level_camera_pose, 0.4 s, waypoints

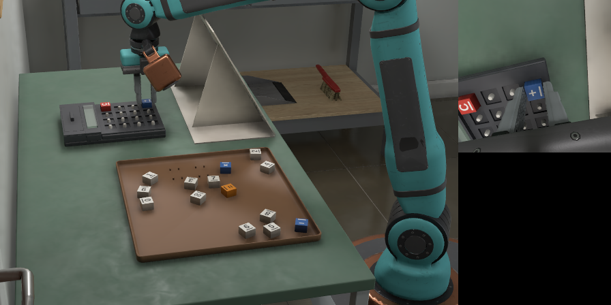R -186 744 1702, 0 100 0, 97 0 24, 25. Base. Camera 791, 1 46 89, 100 -2 0
R453686675500600500597500524025 B500500500

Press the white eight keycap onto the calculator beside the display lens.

R454685675500600500597500524037
